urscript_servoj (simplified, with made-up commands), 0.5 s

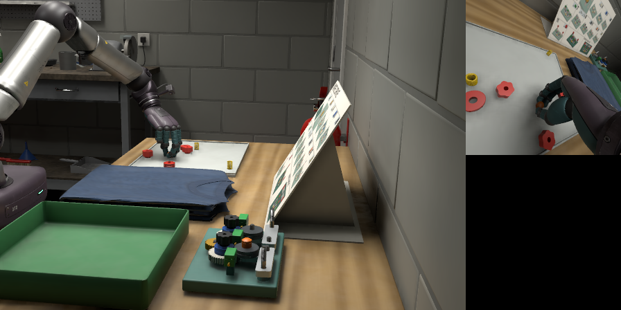R joints -70 48 -3 70 -35 75 117, 369 478 27, 0 0 -100, 81 -58 0, 7, tips 16 36 124, 24 60 125, 6 56 125, -10 41 62, -21 39 56. Torso joints 565. Base. Camera 733 -1094 412, -11 97 -24, 99 11 2
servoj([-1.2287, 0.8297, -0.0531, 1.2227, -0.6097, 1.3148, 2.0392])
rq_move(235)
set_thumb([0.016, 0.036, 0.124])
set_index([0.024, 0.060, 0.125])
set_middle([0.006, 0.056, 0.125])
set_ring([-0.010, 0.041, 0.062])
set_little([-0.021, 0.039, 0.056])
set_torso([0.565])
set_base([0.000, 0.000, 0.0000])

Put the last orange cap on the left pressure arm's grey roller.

servoj([-1.1457, 0.6556, -0.0877, 1.4384, -0.6324, 1.2165, 1.9775])
rq_move(255)
set_thumb([0.016, 0.044, 0.121])
set_index([0.023, 0.055, 0.124])
set_middle([0.006, 0.052, 0.123])
set_ring([-0.010, 0.042, 0.057])
set_little([-0.021, 0.040, 0.052])
